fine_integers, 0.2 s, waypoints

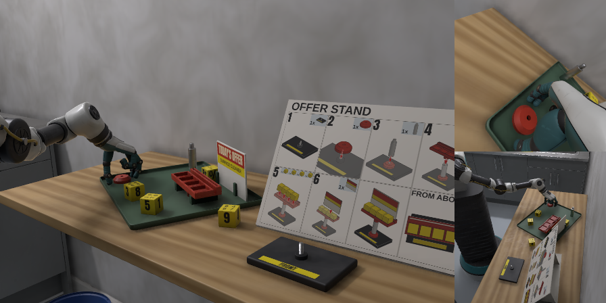R 682 -231 18, 0 -1 -100, 82 -58 1, 68, tips 15 5 124, 24 88 126, 6 88 125, -10 40 66, -21 39 59. Base. Camera -568 -800 424, 95 19 -25, 18 -98 -4
68238,-23052,1833,27829,14366,-37,6779,1490,548,12430,2380,8813,12566,621,8840,12519,-990,4002,6598,-2112,3939,5937,0,0,0

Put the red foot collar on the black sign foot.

68248,-23028,1820,27829,14364,-31,5852,1489,1025,12431,2380,8413,12566,621,8335,12518,-996,3993,6561,-2084,3943,5943,0,-2,4
